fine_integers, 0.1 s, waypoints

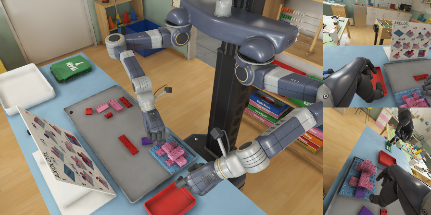R 436 67 864, 0 1 -100, 28 96 1, 27, tips 15 18 124, 15 76 125, 7 44 74, -10 41 66, -21 39 59. L 513 304 951, -4 -68 -73, -99 -5 10, 15, tips 17 -26 107, 17 -67 108, 6 -44 74, -10 -40 66, -22 -39 59. Base. Camera 831 625 1649, -45 -60 -67, -78 63 -4
43569,6717,86405,-4450,-31097,-90,2689,1486,1766,12419,1465,7555,12512,656,4354,7414,-1011,4065,6561,-2136,3858,5910,51280,30351,95050,18321,-16824,6237,1452,1698,-2600,10675,1738,-6750,10793,646,-4353,7427,-984,-4005,6589,-2153,-3948,5932,0,0,0

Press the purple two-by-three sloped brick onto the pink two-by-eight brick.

45197,-504,84605,-7761,-30371,-42,2774,1509,1678,12419,1449,7505,12484,655,4359,7430,-1014,4068,6585,-2057,3873,5881,51271,30405,95010,18335,-16832,6226,1497,1716,-2547,10677,1737,-6760,10799,647,-4394,7370,-986,-4012,6540,-2131,-3948,5896,-32,12,0
